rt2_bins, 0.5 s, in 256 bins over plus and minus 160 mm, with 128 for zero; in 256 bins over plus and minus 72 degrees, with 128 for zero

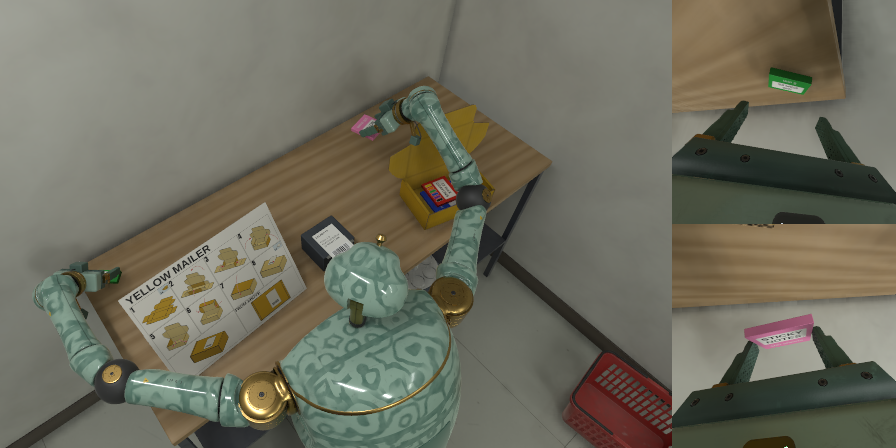R 700 -360 1074, 63 32 -71, -45 89 0, 75. L 735 497 874, 62 -37 -70, 51 86 0, 94. Base. Camera -198 274 2057, 51 -30 -80, -49 -87 1

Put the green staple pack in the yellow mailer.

0 128 128 128 128 128 128 84 140 122 87 128 128 128 36 128 128 128
